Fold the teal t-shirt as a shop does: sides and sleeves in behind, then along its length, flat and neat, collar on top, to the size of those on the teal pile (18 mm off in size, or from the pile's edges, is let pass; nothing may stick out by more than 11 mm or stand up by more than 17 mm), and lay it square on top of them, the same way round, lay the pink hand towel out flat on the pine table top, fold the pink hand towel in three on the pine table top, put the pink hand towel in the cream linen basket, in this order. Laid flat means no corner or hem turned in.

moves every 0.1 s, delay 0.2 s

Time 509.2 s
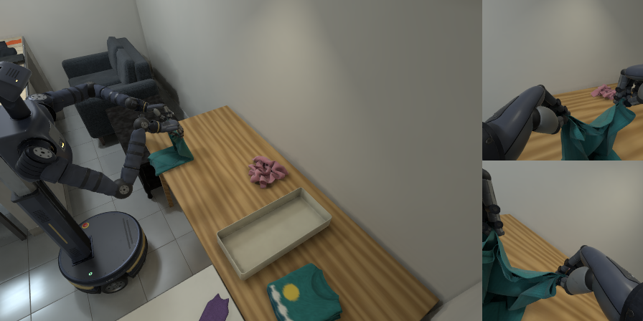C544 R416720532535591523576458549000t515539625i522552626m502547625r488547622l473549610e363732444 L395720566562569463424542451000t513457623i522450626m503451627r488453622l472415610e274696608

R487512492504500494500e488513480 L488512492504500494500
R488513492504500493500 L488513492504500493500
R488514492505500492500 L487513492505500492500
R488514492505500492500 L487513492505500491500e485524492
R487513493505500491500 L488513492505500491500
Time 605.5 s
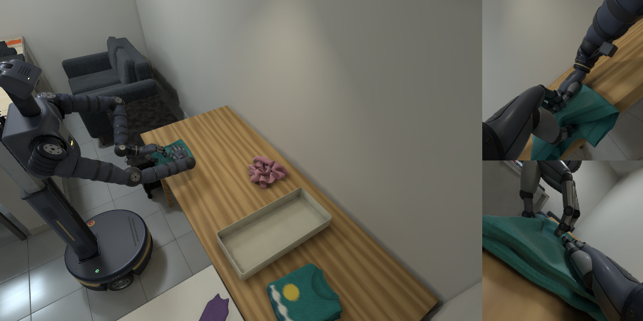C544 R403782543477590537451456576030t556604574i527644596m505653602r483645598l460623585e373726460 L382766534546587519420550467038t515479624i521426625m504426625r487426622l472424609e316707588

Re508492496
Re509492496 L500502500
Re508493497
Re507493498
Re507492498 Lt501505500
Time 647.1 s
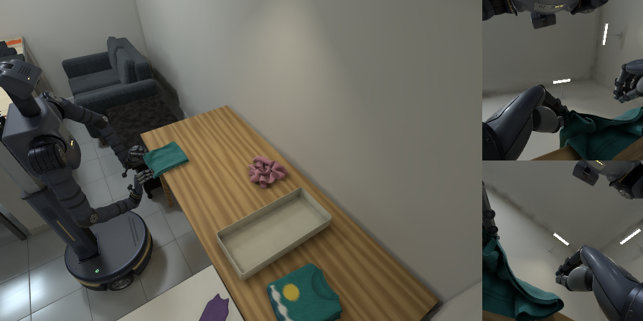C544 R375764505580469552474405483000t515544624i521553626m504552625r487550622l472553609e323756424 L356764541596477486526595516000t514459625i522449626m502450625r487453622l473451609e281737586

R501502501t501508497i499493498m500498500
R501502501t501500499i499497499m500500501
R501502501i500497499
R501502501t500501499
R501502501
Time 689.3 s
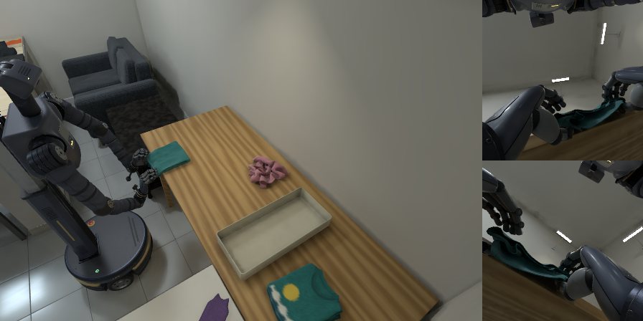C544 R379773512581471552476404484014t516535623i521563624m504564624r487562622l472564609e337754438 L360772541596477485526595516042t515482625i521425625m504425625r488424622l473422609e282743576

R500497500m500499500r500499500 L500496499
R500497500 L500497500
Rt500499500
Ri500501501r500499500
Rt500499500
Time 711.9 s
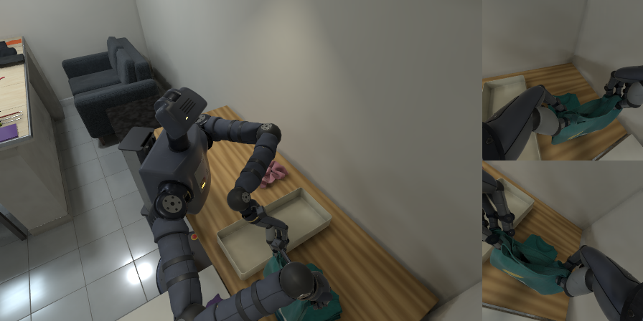C544 R547695321484599493590517541001t516541623i517558625m505556625r488550621l472552609e472690300 L533695352515576436410483459001t515464625i521448626m509447627r488453622l472451609e528653447

hold
hold
hold
hold
hold
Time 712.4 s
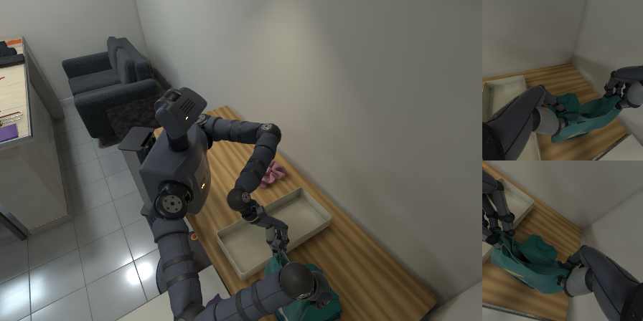C544 R547695321484599493590517541001t516541623i517558625m505556625r488550621l472552609e472690300 L533695352515576436410483459001t515464625i521448626m509447627r488453622l472451609e528653447

hold
hold
hold
R501504500499500501500 L501504500499500501500
R503509499499500503500 L503510499499500503500
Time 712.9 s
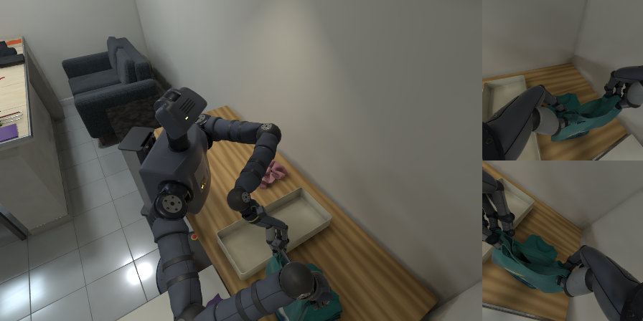C544 R547695321484599493590517541001t516541623i517558625m505556625r488550621l472552609e472690300 L533695352515576436410483459001t515464625i521448626m509447627r488453622l472451609e528653447

R506515498498500504500 L506516498498500504500
R507520497498500505500 L507520497497500505500
R507521497498500506500 L507522497497500506500
R507520498497500505500 L507521497498500506500
R506516498497500504500 L506516498498501505500e505522502
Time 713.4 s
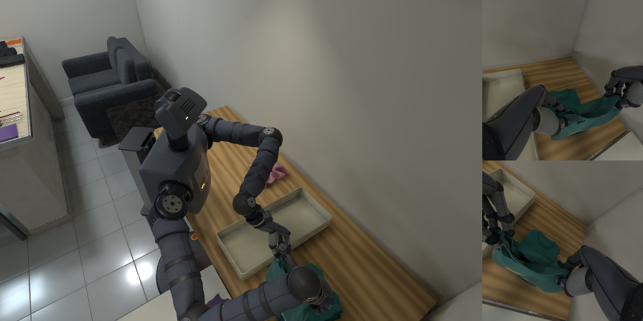C544 R549703319477597491588525540001t516541623i517558625m505556625r488550621l472552609e474692301 L535703350510574434412476460001t514464625i521448626m509447627r488453622l472451609e530658448

R503512499498500503500 L503511499498501503500e505521504
L502506500499500502500
R500501500
hold
hold
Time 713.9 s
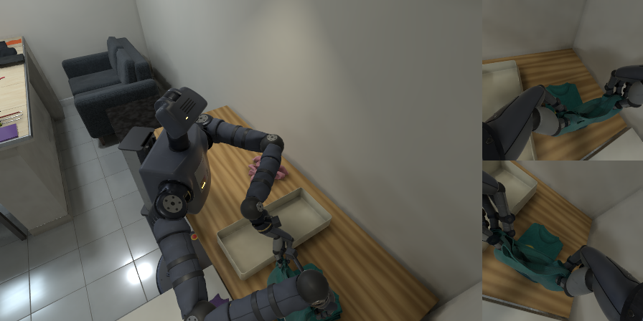C544 R552709318472595487587531539001t516541623i517558625m505556625r488550621l472552609e477693303 L538710349504573432413469461001t514464625i521448626m509447627r488453622l472451609e533667449

hold
hold
R500500501
L500499501
R501499501
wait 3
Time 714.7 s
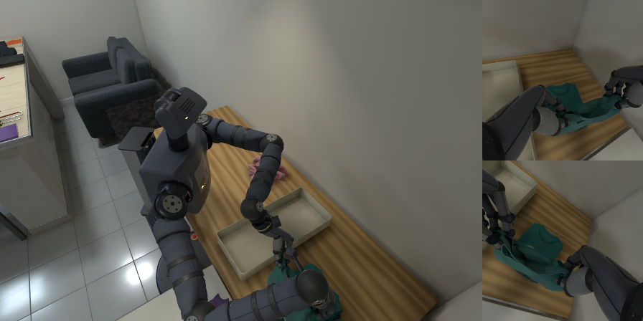C544 R552709318472595487587531539001t516541623i517558625m505556625r488550621l472552609e477693303 L538709349504573432413469461001t514464625i521448626m509447627r488453622l472451609e533667450

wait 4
R500503500500500501500 L500503501
R499506500 L500506500
R500510501500500501500 L500509500499500501500
R501512501499500502500 L500512501499500502500
R503514502499500502500 L502514502499500502500e503515505
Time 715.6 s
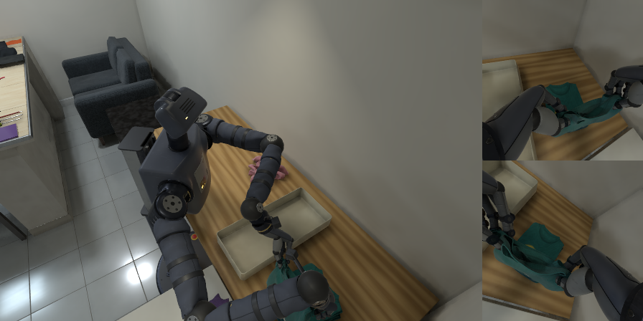C544 R552711318471595487587531539001t516541623i517558625m505556625r488550621l472552609e477694303 L538711349504573432413469461001t514464625i521448626m509447627r488453622l472451609e533668450

R505514503499500502500e502504502 L505515503499500503500e503523505
R507514503498500503500e506503504 L507515503499500503500e502520507
R509513504498500503500 L508514504499500502500
R509513505499500502500 L509513505499500502500
R510512505499500502500 L510512505499500503500
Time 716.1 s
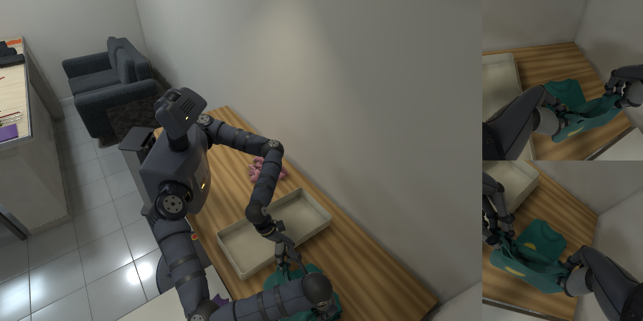C544 R555720320466593485585537538001t516541623i517558625m505555625r488550621l472552609e480696305 L540720351501571430415464462001t514464625i521448626m509447627r488453622l472451609e534678453

R510512505499500502500 L511511505499500503500
R511511505499500502500 L512511505498500502500
R512511505499500502500 L512511506499500502500
R512511506499500502500 L511511506499500502500
R511511506499500502500 L511511506499500502500
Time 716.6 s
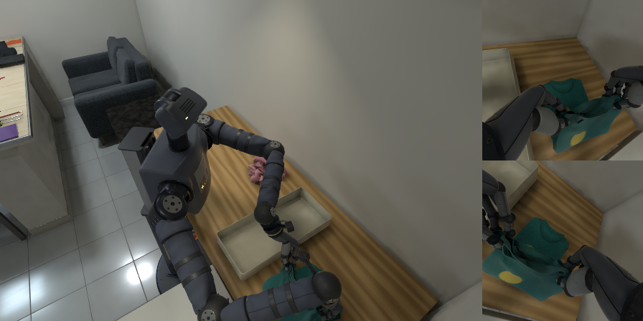C544 R561726322463591483583541538001t516541623i517558625m505555625r488550621l472552609e486698310 L546726353497570429417459463001t514464625i521448626m509447627r488453622l472451609e536683457

R511511505498500502500 L511511505499500503500
R512511505498500502500 L511511505499500503500
R512511505499500502500 L511511505499500502500
R511511505499500502500 L511512505499500502500e502503508
R510512505499500503500 L511511505498500502500e502503507
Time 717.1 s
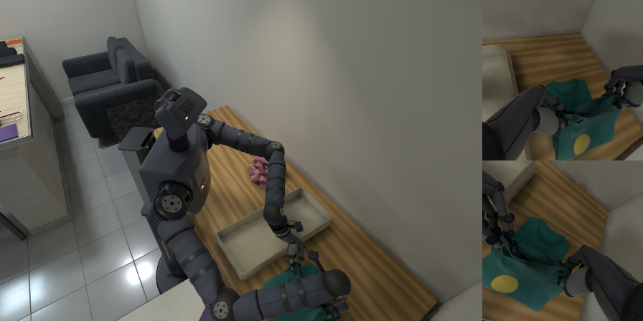C544 R566732325459589481581545537001t516541623i517558625m505555625r488550621l472552609e492699314 L552732356495569427419455463001t514464625i521448626m509447627r488453622l472451609e537686461

R511511505499500503500 L511511505499500503500e501506508
R511511506498500502500 L510512505499500503500
R510511505498500502500 L510510505499499502500
R509509504 L509509505499500502500
R507506503499500501500 L507507504
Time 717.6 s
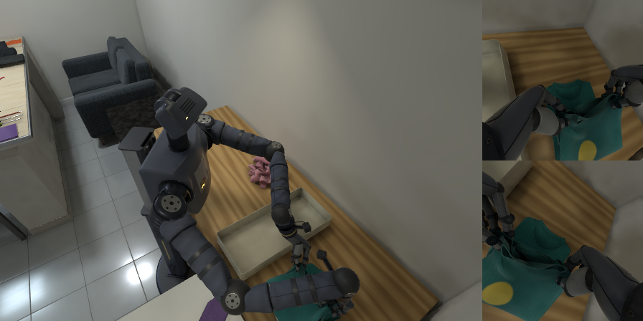C544 R572739328455587479579550536001t516541623i517558625m505555625r488550621l472552609e499700320 L558739359492566426421450464001t514464625i521448626m509447627r488453622l472451609e537690465

R504505502 L505505502499500501500
R502502502
hold
hold
hold
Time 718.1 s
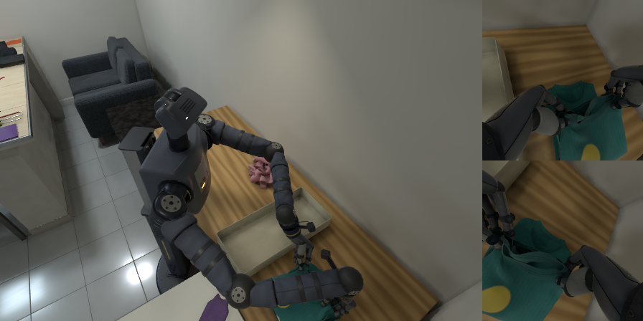C544 R575741329453586478578551535001t516541623i517558625m505555625r488550621l472552609e502700324 L561741360490565425422448465001t514464625i521448626m509447627r488453622l472451609e537692467

R500500500 L500500501
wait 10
R500500500 L500500500
R502502501500500501500 L502502501
R505505502 L505505502500500501500
R508508504500500501500 L508508504
R510510505499500502500 L510510505499500502500
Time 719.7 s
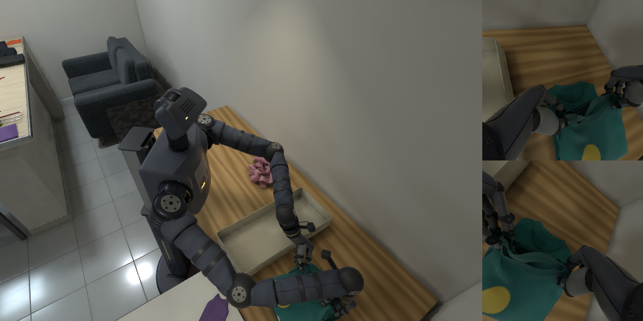C544 R576742329453586479578552535001t516541623i517558625m505555625r488550621l472552609e503699325 L561742360490565425422448465001t514464625i521448626m509447627r488453622l472451609e537692467

R512512506 L512512506
R513513506499500501500 L513513506499500501500
R512512505499500501500 L512513506
R510511505 L511511505
R508508504 L508508504
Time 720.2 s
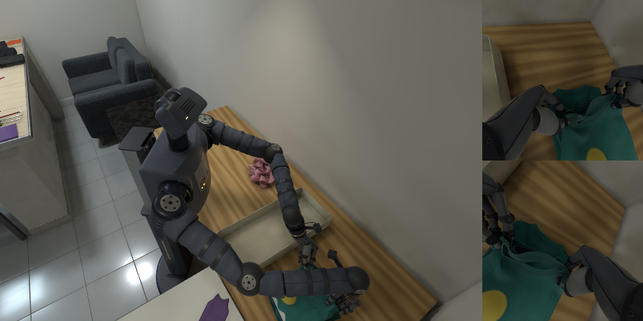C544 R582748332450584478576554535001t516541623i517558625m505555625r488550621l472552609e509698332 L567748363488564424423446466001t514464625i521448626m509447627r488453622l472451609e537696469

R506506502 L505506502
R503503501 L503503501
hold
hold
hold
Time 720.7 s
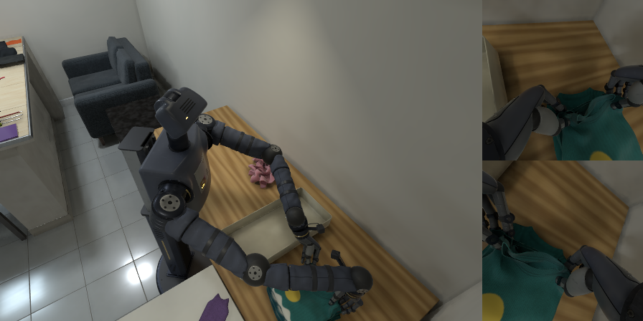C544 R585752333450584477576555534001t516541623i517558625m505555625r488550621l472552609e513697339 L571752364488564424423446466001t514464625i521448626m509447627r488453622l472451609e537698469

hold
hold
L500500501500500501500
hold
L500500500
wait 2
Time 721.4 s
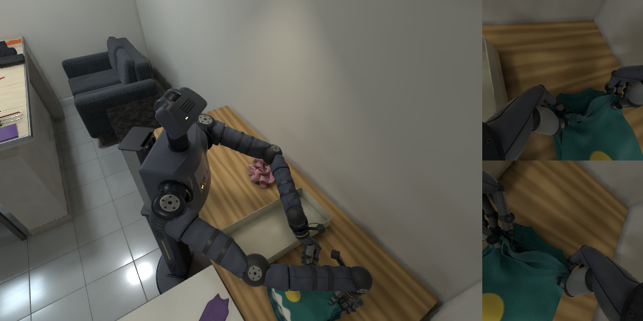C544 R585752333450584477576555534001t516541623i517558625m505555625r488550621l472552609e513697339 L571752365488564424424445466001t514464625i521448626m509447627r488453622l472451609e537698470

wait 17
Lt506460479
Rt502524488i503484493m500495496r499505501l499505501 Lt504470486i498514493m496509495r499494501l499495501
Rt500500499i503500499m499508500r499515501l499511501 Lt502495496i500494499m496494498r499486501l498487501
Rt499482501i503513500m499513500r500519501l500519500 Lt501515500i501482500m497482499r499477501l500475500
Rt498478501i502516500m499515500r501514500l501518499 Lt502519500i502485499m498479499r500479499l501481500
Rt499478501i502516500m500513500r501509499 Lt501520501i501482499m499484499r501487499l501490499
Rt499491500i501506500m500507500r500506499l501507499 Lt500508500i500492499m499494499r501493499l501494499
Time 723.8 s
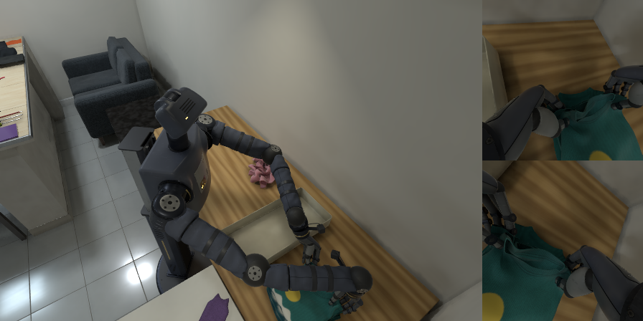C544 R585752333450584477576555534010t516537623i520561625m504563625r487563622l471563610e513697339 L571752364488564424424445466010t515464623i520440626m505439626r486440623l470438610e536698469

Rt500498500m500502500 Lt500501500l501496499
Rt500502500i500498500l500502500 Li500501500m500501500r500499500
Rr500501500
hold
hold
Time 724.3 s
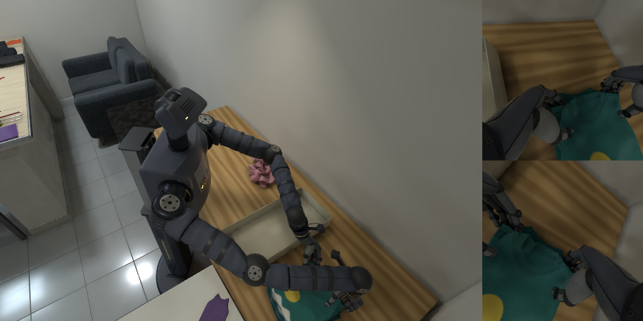C544 R585752333450584477576555534040t515520624i521574625m504574625r488574621l472577609e513697339 L571752364488564424424445466040t515480624i521426625m504425625r487426622l472423609e536698469

hold
R502500501501500499500 L501499501500500499500
R504499502501500498500 L503499502501500497500
R506499503501500496500 L506499503502500496500e502493498
R508498504502500495500 L508499504502500496500
R509498504503500495500 L510498504502500495500
R510498505503500494500 L511498505503500494500
R510498505503500494500 L510497505503500493500
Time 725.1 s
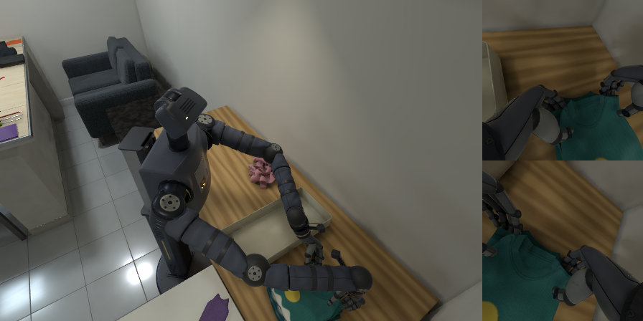C544 R588752335455587479579550536040t515520624i521574625m504574625r488574621l472577609e513697339 L573752366491566426421450465040t515480624i521426625m504425625r487426622l472423609e537696469

R509497504503500494500 L510497504503500493500
R510496504503500493500 L510496505503500494500
R511496505503500493500 L511496505503500494500
R511494505503500493500 L511495505503500493500
R510493505503500493500 L510493505503500493500
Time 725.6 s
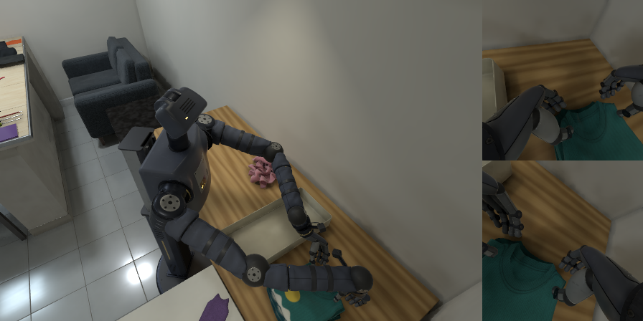C544 R594750337465592485584538538040t515520624i521574625m504574625r488574621l472577609e513698338 L580750368499571430416462462040t515480624i521426625m504425625r487426622l472423609e538694469

R507492503502500493500 L508492504502500493500
R505492502502500494500 L505492502502500494500
R502492501502500495500 L502492501502499495500
R501491501502500496500 L501491501502500496500
R501490500502500496500 L501490500502500496500
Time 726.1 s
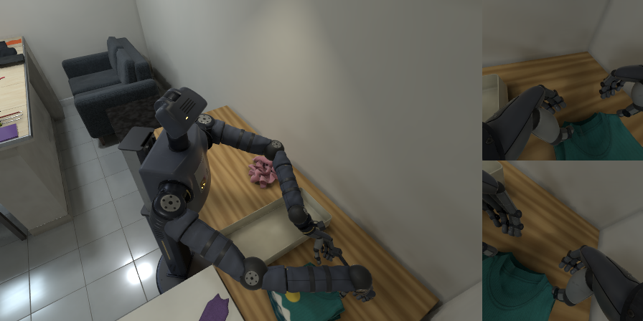C544 R599747340477597489588525540040t515520624i521574625m504574625r488574621l472577609e511699336 L585747371509574433412475461040t515480624i521426625m504425625r487426622l472423609e538692470

R501489500502500497500 L501489501502500496500e502489498
R500488501502500497500 L500489500501500497500
R500487501502500496500 L501487500501500497500
R500487500501500496500 L500486500502500497500
R500486500501501497500 L500486500502500497500
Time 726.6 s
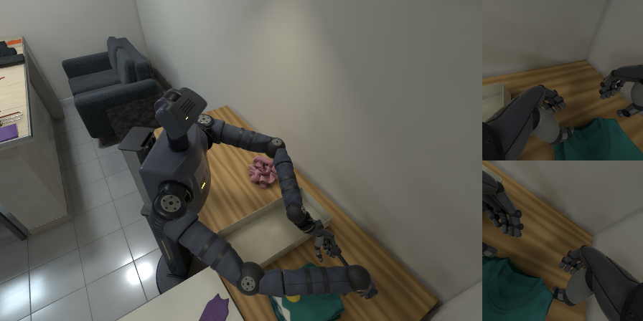C544 R600741340484599493590517541040t515520624i521574625m504574625r488574621l472577609e509700333 L586741371514575436410483460040t515480624i521426625m504425625r487426622l472423609e539687469

R500486500502500497500 L500486500501500497500
R500488500 L500487501501500497500
R499490500501500498500 L500490500501500497500
R499492500 L500493500
R500496500 L499496500
